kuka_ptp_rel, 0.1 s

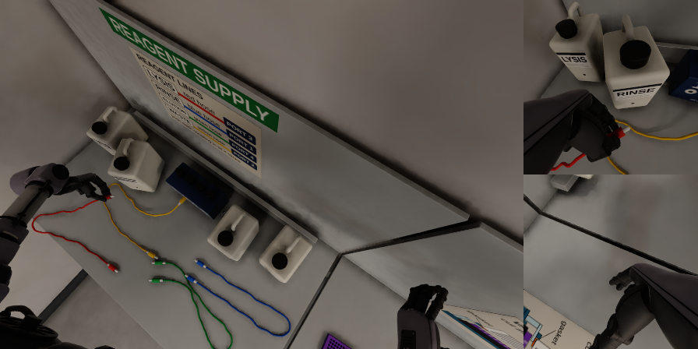R joints -60 8 138 -69 -30 -1, 238 -369 1229, 42 -85 -33, 88 47 -9, 96, tips 15 -12 123, 26 105 124, 5 106 125, -16 106 122, -40 102 103. L joints -12 55 63 79 -53 3, 279 638 981, -25 -45 -86, -80 -41 44, 8, tips 15 -34 124, 21 -58 125, 5 -57 125, -12 -43 56, -28 -40 51. Torso joints 727. Base. Head 18 68. Camera 214 18 1815, 36 12 -93, 31 -95 0

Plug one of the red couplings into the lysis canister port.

R: PTP_REL {A1 0.00, A2 0.09, A3 0.00, A4 0.01, A5 -0.07, A6 0.05}
L: PTP_REL {A1 2.39, A2 0.17, A3 -0.43, A4 -4.95, A5 -1.38, A6 7.39}
L: GRIP(0.0)
